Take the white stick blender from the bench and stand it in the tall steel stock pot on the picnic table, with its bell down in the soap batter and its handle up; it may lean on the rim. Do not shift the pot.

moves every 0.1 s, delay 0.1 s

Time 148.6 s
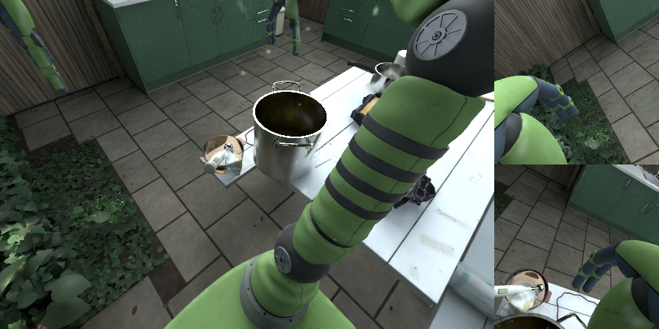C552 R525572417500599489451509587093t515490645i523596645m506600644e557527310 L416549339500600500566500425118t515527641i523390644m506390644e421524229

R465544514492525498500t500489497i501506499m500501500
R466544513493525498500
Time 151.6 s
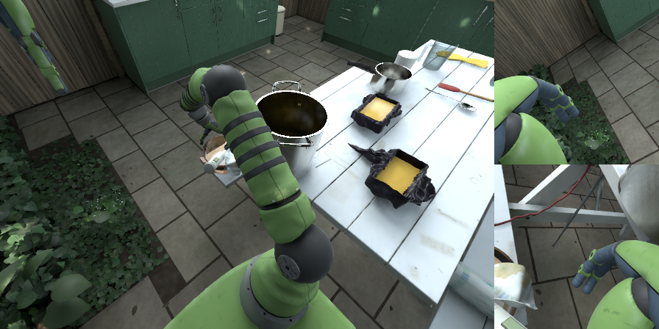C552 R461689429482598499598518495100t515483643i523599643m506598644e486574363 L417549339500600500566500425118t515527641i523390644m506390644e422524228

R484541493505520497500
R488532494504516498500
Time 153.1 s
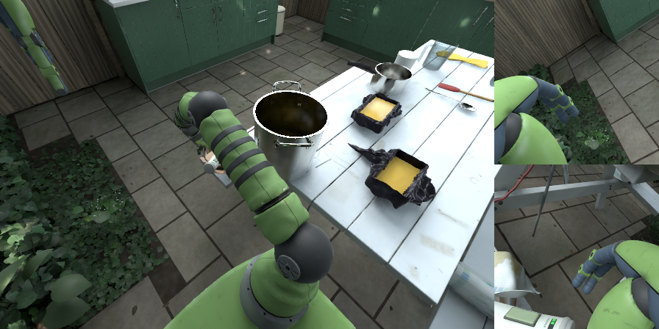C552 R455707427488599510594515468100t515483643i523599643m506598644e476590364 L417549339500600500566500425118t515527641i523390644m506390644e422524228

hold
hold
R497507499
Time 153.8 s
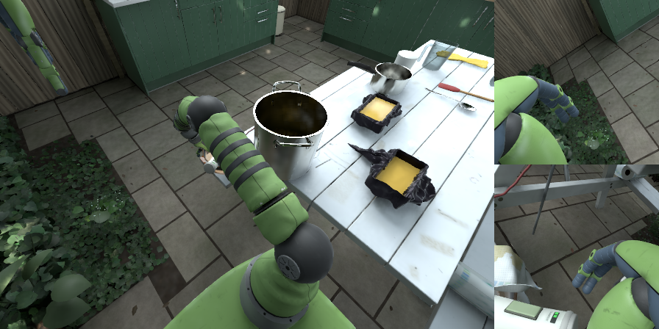C552 R453712426488599509594515468100t515483643i523599643m506598644e475593364 L417549339500600500566500425118t515527641i523390644m506390644e422524228

R490555502
R492553503
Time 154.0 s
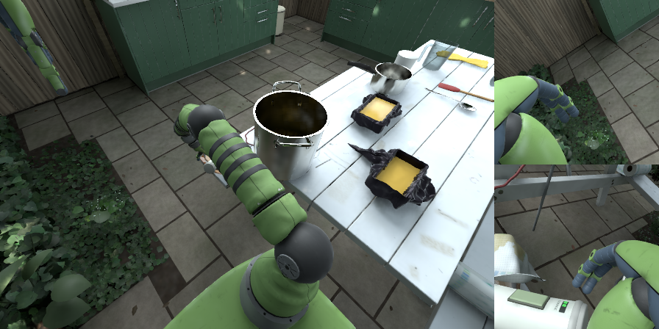C552 R451721427488599509594514468100t515483643i523599643m506598644e473601365 L417549339500600500566500425118t515527641i523390644m506390644e422524228

R494548503
R495537502
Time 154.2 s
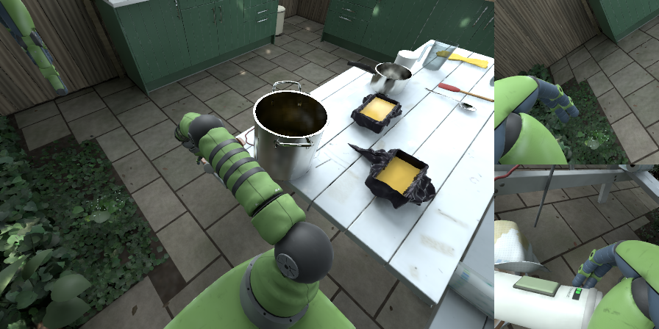C552 R450729427488599508594514468100t515483643i523599643m506598644e472610366 L417549339500600500566500425118t515527641i523390644m506390644e422524228

R497526501
R498514500
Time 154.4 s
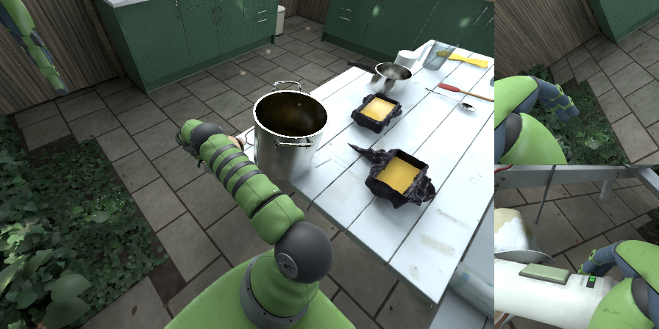C552 R449734428488599508594514468100t515483643i523599643m506598644e472618366 L417549339500600500566500425118t515527641i523390644m506390644e422524228

hold
hold
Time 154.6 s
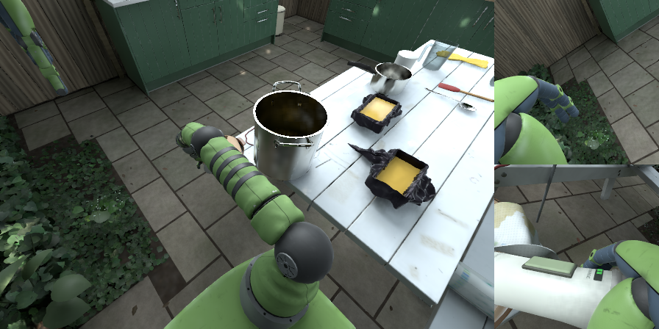C552 R449738428488599509594514468100t515483643i523599643m506598644e471621366 L417549339500600500566500425118t515527641i523390644m506390644e422524228

hold
hold
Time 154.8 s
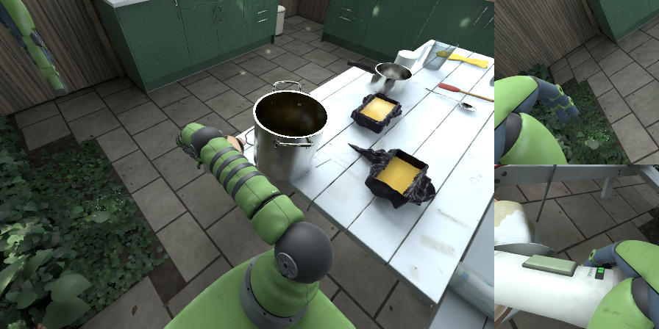C552 R449738428488599509594515468100t515483643i523599643m506598644e471622366 L417549339500600500566500425118t515527641i523390644m506390644e422524228

Rt500501502i500496500m500497500
Rt500506501i500494500m500495500
Rt500507500i500494500
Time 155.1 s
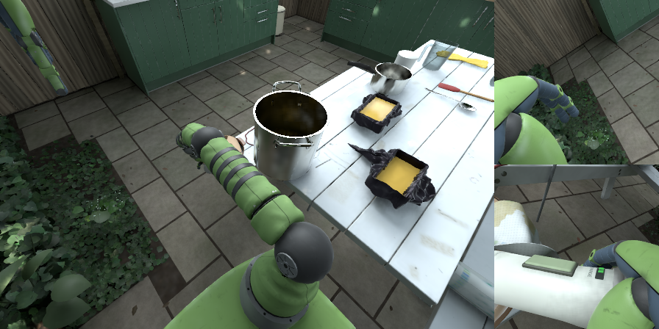C552 R449738428488599509594515468099t515483644i523597643m506597644e471622366 L417549339500600500566500425118t515527641i523390644m506390644e422524228

Rt500506499i500494500m500495500
Rt500501499i500494500m500495500
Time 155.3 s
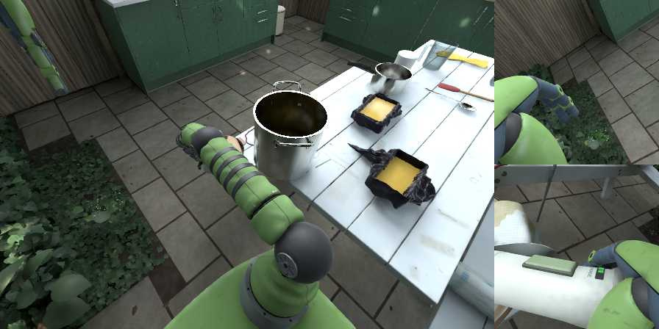C552 R449738428488599509594515468089t515489644i523593643m506594644e471622366 L417549339500600500566500425118t515527641i523390644m506390644e422524228

Rt500501500i500494501m500495500
Rt500502498i500494500m500495500
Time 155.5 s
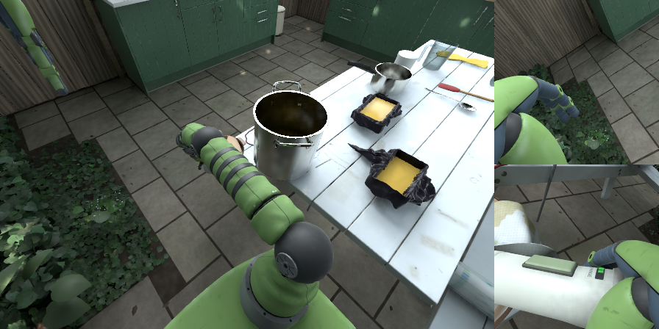C552 R449738428488599509594515468088t515487646i523589643m506591644e471622366 L417549339500600500566500425118t515527641i523390644m506390644e422524228

Rt500505499i500495500m500495500
Rt500499500i500495500m500495500
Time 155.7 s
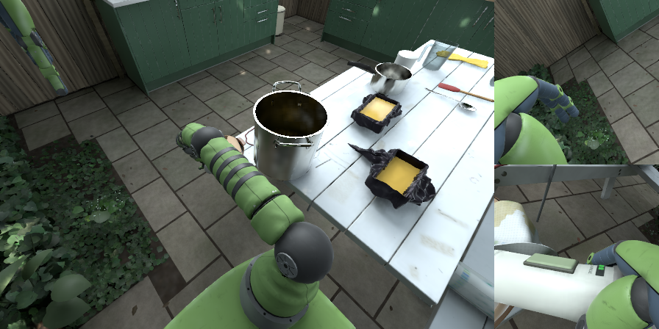C552 R449738428488599509594515468082t515489643i523585644m506588644e471622366 L417549339500600500566500425118t515527641i523390644m506390644e422524228

Ri500495500m500495500
Ri500495500m500495500
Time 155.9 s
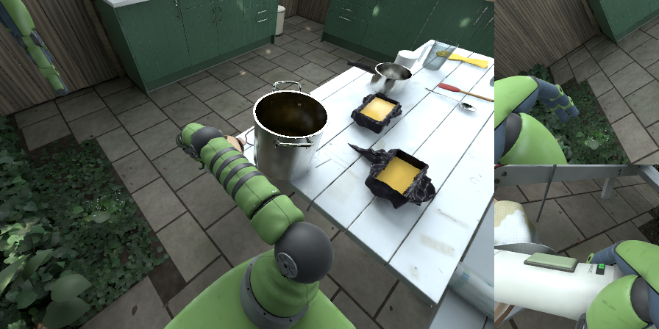C552 R449738428488599509594515468079t515490643i523582644m506585644e471622366 L417549339500600500566500425118t515527641i523390644m506390644e422524228

Ri500495500m500495500
Ri500495500m500495500
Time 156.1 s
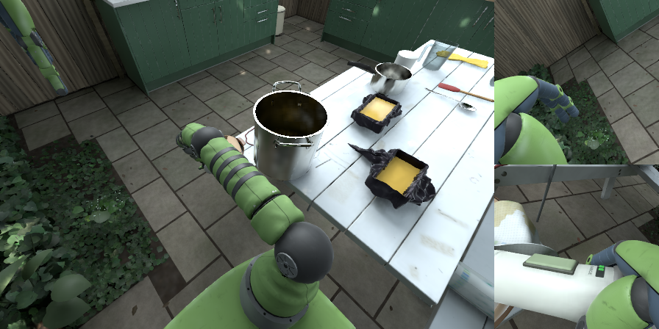C552 R449738428488599509594515468077t515488643i523579644m506581644e471622366 L417549339500600500566500425118t515527641i523390644m506390644e422524228

Ri500495500m500495500
Ri500495500m500495500
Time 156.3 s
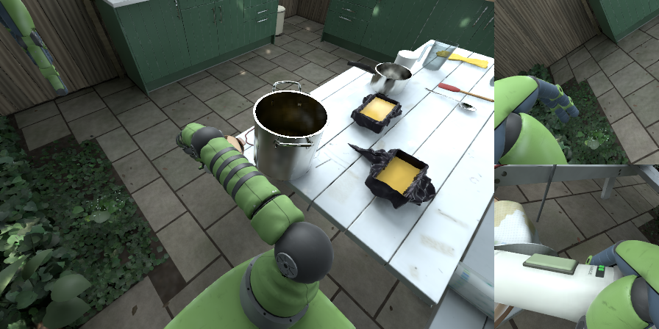C552 R449738428488599509594515468074t515488643i523576644m506578644e471622366 L417549339500600500566500425118t515527641i523390644m506390644e422524228

Ri500495500m500495500
Ri500495500m500495500
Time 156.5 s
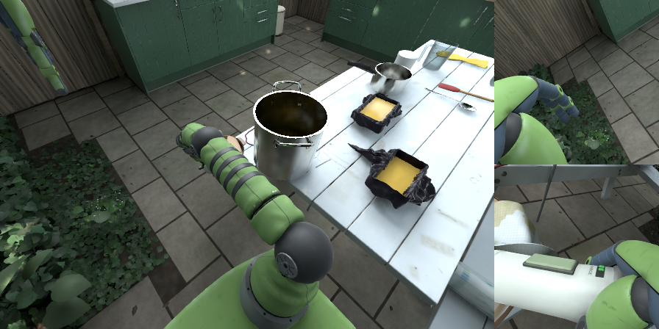C552 R449738428488599509594515468071t515488643i523573644m506575644e471622366 L417549339500600500566500425118t515527641i523390644m506390644e422524228

Ri500501500m500495500
Rm501495500
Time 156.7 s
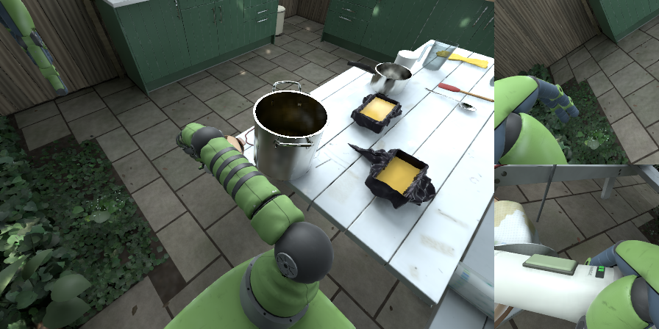C552 R449738428488599509594515468068t515488643i523570644m506572644e471622366 L417549339500600500566500425118t515527641i523390644m506390644e422524228

Rm501495500
Rm500495500
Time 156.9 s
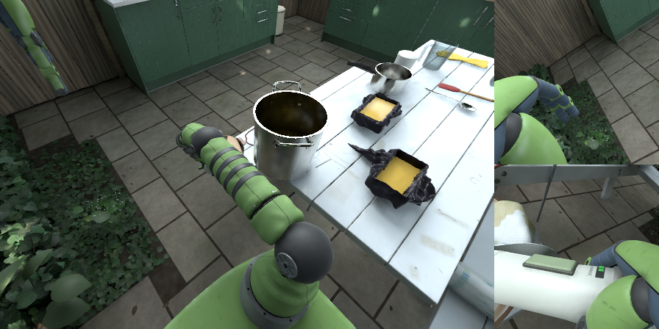C552 R449738428487599509594515468068t515488643i523572644m506570644e471622366 L417549339500600500566500425118t515527641i523390644m506390644e422524228

Rt500511503i499492499m500498499
R500499500t500524505i498484496m500495497
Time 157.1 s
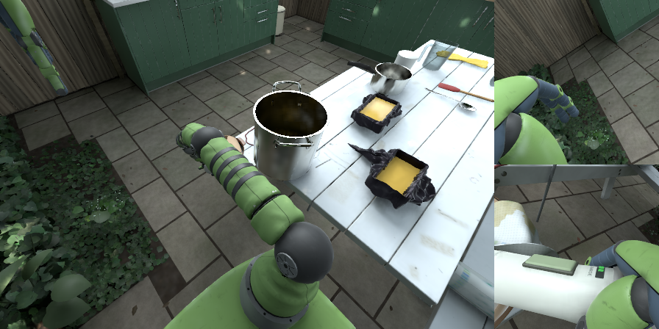C552 R449738428488599509594515468067t515488643i523573644m506566644e471622366 L417549339500600500566500425118t515527641i523390644m506390644e422524228

Rt501534506i498479494m500493496
Rt501527504i499485495m500492497
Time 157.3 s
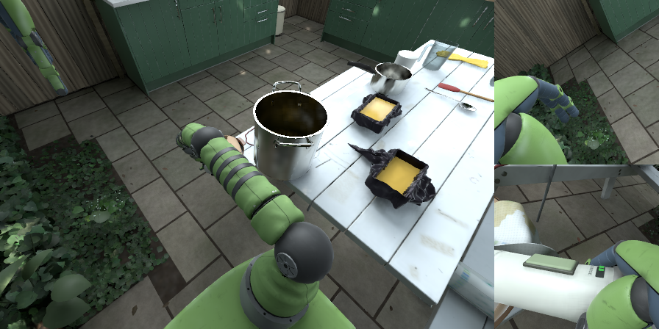C552 R449738428488599509594515468056t515495646i523567643m506566643e471622366 L417549339500600500566500425118t515527641i523390644m506390644e422524228

Rt500520502i499488497m500493498
hold
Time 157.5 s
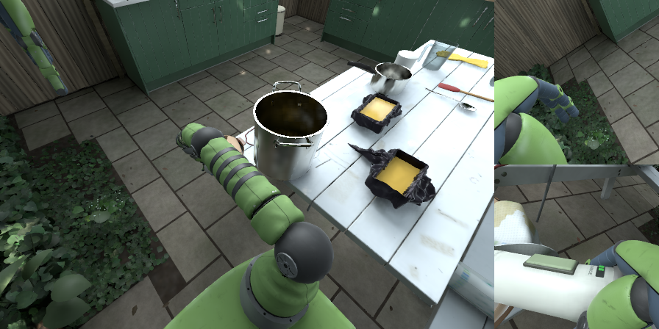C552 R449738428488599509594514468041t515506649i523562640m506562641e471622366 L417549339500600500566500425118t515527641i523390644m506390644e422524228

hold
R500495499
R500490498
R500479497500498500500t500515501i499490498m500496500e502480502
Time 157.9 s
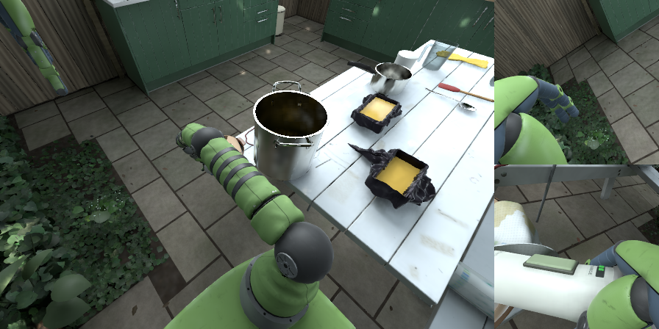C552 R449738428488599509594514468042t515505648i522563640m506562640e471622366 L417549339500600500566500425118t515527641i523390644m506390644e422524228

R501467496499497500500
R502453496498495499500
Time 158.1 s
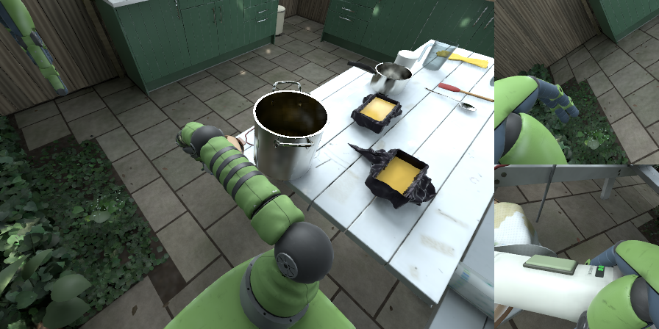C552 R449736428488599508594515468042t515505648i522563640m506562641e472620366 L417549339500600500566500425118t515527641i523390644m506390644e422524228

R504443496497494498500
R506434497495492497500
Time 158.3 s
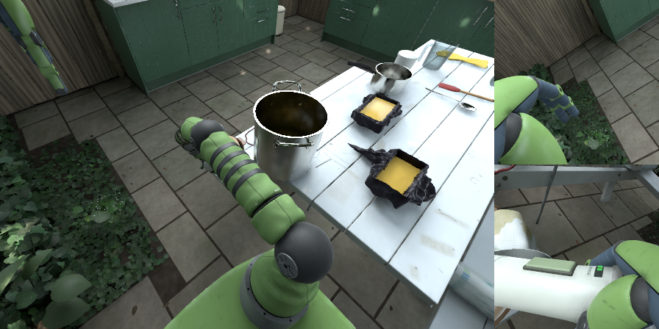C552 R449731427487599507594514470042t515505648i522563641m506562641e472613367 L417549339500600500566500425118t515527641i523390644m506390644e422524228

R508431497494490496500t499514501
R510430498494488495500
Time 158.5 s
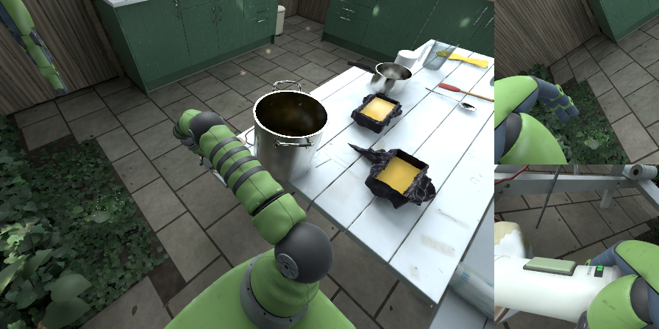C552 R450721426488599504596513473042t515505649i522563641m506563641e473605366 L417549339500600500566500425118t515527641i523390644m506390644e422524228

R511430498493486494500
R513431499493485494500t499513501i499491499m499496500
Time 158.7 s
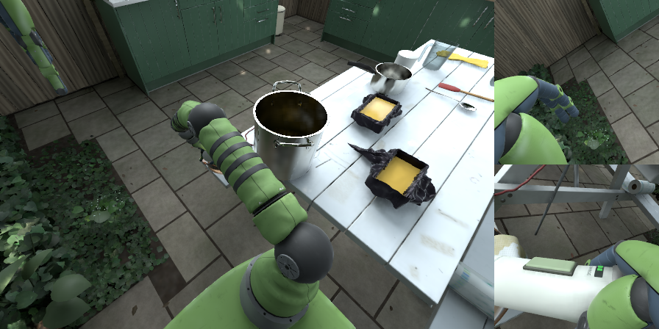C552 R451711426490599499597510479042t515506649i522563641m506563641e474598365 L417549339500600500566500425118t515527641i523390644m506390644e422524228

R513432499493485494500
R513441499494487495500
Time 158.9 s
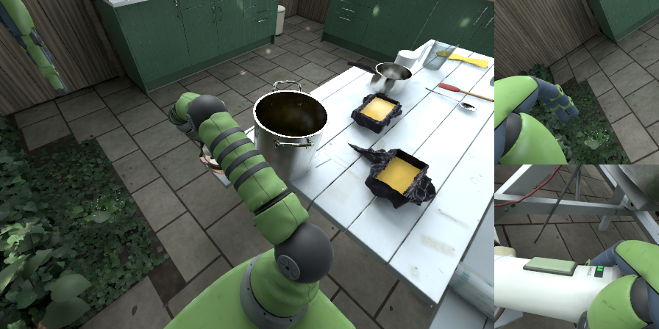C552 R453700425493600495599506486042t514506649i522563641m506563642e475591364 L417549339500600500566500425118t515527641i523390644m506390644e422524228

R510453499496490496500
R507469499498493498500
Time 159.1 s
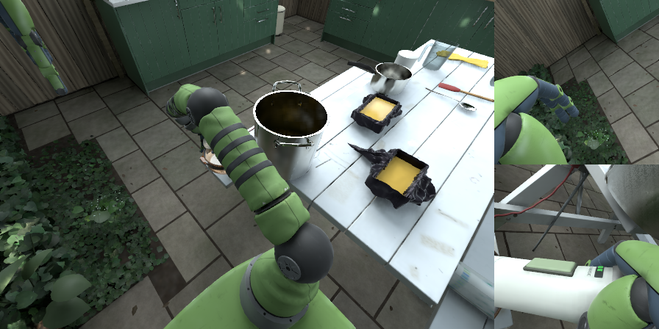C552 R455690425496599490600503494042t514507649i522563641m505563642e477585362 L417549339500600500566500425118t515527641i523390644m506390644e422524228

hold
hold
